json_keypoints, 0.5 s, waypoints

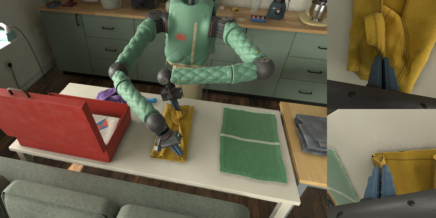R 988 90 838, 0 54 -84, 0 -84 -54, 4. L 676 23 859, 0 32 -95, 0 -95 -32, 3. Base. Camera 1752 170 1739, -76 -16 -64, -21 98 1
{"right": {"points": [987.8, 24.9, 938.7, 987.9, 100.4, 844.6, 988.0, 80.2, 831.5]}, "left": {"points": [676.6, -16.5, 972.9, 676.2, 11.6, 855.6, 676.2, 33.5, 863.1]}, "base": [0.0, 0.0, 0.000]}

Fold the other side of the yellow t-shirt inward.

{"right": {"points": [987.4, 18.7, 931.9, 987.4, 97.7, 840.7, 987.5, 76.7, 826.1]}, "left": {"points": [676.8, -28.7, 959.3, 676.2, 0.0, 842.1, 676.3, 23.6, 850.6]}}
